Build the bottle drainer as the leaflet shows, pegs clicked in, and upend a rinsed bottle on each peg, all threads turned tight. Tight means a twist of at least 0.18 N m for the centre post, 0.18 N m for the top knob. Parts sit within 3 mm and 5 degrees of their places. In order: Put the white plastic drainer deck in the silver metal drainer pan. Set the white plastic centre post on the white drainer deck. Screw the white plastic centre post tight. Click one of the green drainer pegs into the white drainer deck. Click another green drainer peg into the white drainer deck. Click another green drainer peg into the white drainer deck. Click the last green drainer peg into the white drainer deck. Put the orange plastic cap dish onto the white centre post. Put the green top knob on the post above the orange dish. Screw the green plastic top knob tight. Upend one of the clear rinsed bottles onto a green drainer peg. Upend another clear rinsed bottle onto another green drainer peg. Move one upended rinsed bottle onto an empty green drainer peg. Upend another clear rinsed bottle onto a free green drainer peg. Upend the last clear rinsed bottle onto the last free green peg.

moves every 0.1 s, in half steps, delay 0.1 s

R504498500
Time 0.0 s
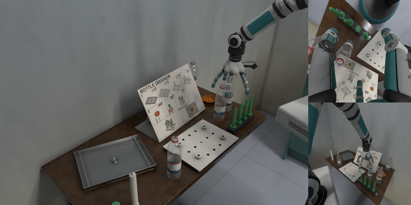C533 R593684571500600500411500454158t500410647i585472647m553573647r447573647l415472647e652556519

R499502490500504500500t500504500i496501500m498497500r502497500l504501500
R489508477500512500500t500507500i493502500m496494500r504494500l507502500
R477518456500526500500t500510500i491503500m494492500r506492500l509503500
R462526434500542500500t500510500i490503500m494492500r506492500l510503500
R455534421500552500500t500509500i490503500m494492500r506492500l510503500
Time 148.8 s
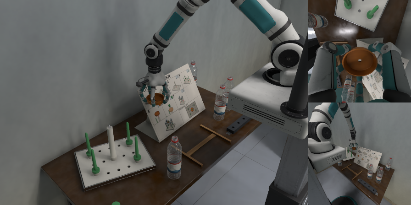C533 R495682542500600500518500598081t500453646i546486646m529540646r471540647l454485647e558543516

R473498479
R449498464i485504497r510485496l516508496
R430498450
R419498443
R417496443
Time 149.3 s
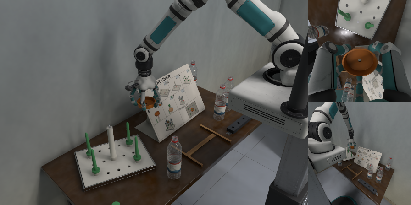C533 R482682533501600500519500598081t500453646i546485646m529540646r471540647l454486647e553547512

R419496443
R419496443
R419498443
R425498446
R445498460
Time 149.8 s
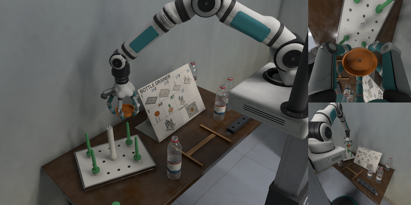C533 R458682517501600500519500598081t500453646i546485646m529540646r471540647l454486647e542560505

R467496476
R487496489
R498496496
R504498500
R504498500500500502500
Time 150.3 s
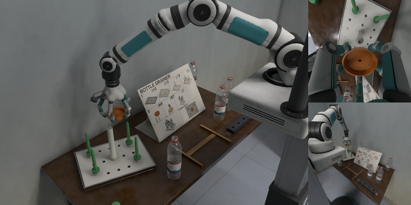C533 R451682512500600500519500598081t500453646i546485646m529540646r471540647l454486647e538566501

hold
hold
R493500491
R479502478
R470506467
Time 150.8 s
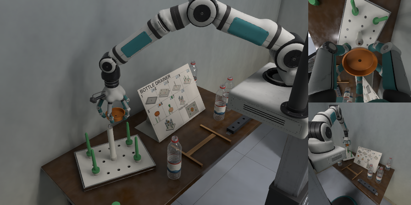C533 R450683510500600500519500598081t500453646i546485646m529540646r471540647l454486647e538567501

R468508466
R479516476
R493522489
R502518498
R502510502
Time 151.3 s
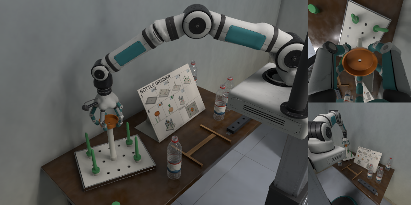C533 R443688504500600500519500598081t500453646i546485646m529540646r471540647l454486647e534576498

R504510502
R504514500
R504518500
R504518500
Rt500510498i485506496l516507495
